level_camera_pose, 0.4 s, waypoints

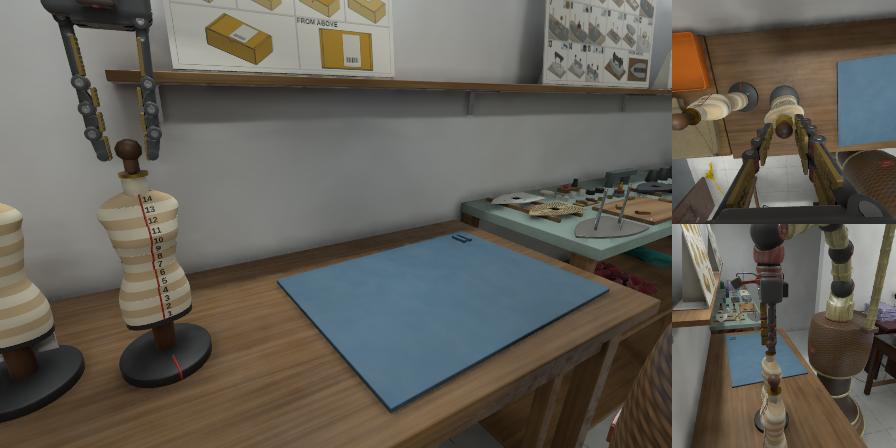R -241 49 409, 0 100 -1, 90 0 43, 35. Camera 355, 0 34 94, 100 -1 0
R440512352500600499590500543035

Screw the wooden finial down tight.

R440512352500600500559500581020
